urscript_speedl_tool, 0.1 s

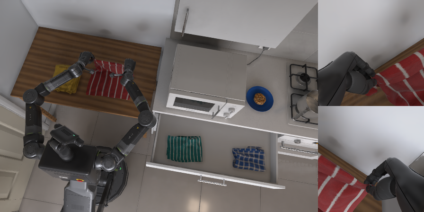R -150 1467 833, -3 90 44, 10 -44 89, 0, tips 12 39 124, 23 49 125, 5 55 126, -10 43 56, -22 42 51. L -406 1466 875, 17 90 41, -19 44 -88, 0, tips 15 -39 124, 21 -53 126, 3 -52 126, -13 -47 122, -28 -49 109. Base. Camera 2441, 5 94 34, 100 -5 0

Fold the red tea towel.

speedl(in_tool([-0.036, 0.118, 0.058, -0.36, 0.04, 0.02]), a=5) # right
rq_move(255) # right
set_thumb([0.000, 0.000, 0.000]) # right
set_index([0.000, 0.000, 0.000]) # right
set_middle([0.000, 0.000, 0.000]) # right
set_ring([0.000, 0.000, 0.000]) # right
set_little([0.000, 0.000, 0.000]) # right
speedl(in_tool([0.011, -0.121, 0.065, 0.33, 0.06, -0.04]), a=5) # left
rq_move(255) # left
set_thumb([0.000, 0.000, 0.000]) # left
set_index([0.000, 0.000, 0.000]) # left
set_middle([0.000, 0.000, 0.000]) # left
set_ring([0.000, 0.000, 0.000]) # left
set_little([0.000, 0.000, 0.000]) # left
set_base([0.000, 0.000, 0.00])
